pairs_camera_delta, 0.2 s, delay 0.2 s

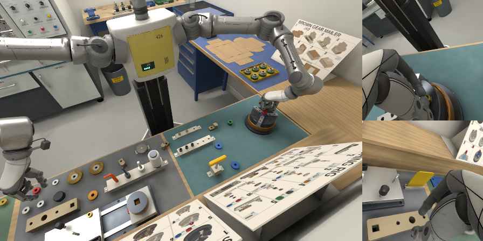R -498 245 576, 7 66 75, -28 73 -62, 10, tips 16 33 135, 17 71 136, 7 47 81, -11 43 71. L 457 -60 884, 7 66 75, 89 30 -34, 0, tips 18 -42 120, 20 -58 121, 7 -49 67, -11 -46 61. Camera 732, -6 -66 -75

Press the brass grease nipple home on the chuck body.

R: position x=+2 y=+0 z=-1 rotation rx=+0.0 ry=-0.1 rz=+0.1 grip=+1 thumb thumb_x=+0 thumb_y=+0 thumb_z=+0 index index_x=+0 index_y=+0 index_z=+0 middle middle_x=+0 middle_y=+0 middle_z=+0 ring ring_x=+0 ring_y=+0 ring_z=+0 | L: position x=+1 y=+16 z=+17 rotation rx=+0.1 ry=-0.2 rz=+0.2 thumb thumb_x=+1 thumb_y=-7 thumb_z=+0 index index_x=+1 index_y=+6 index_z=-1 middle middle_x=+0 middle_y=+0 middle_z=+1 ring ring_x=+0 ring_y=+0 ring_z=+0
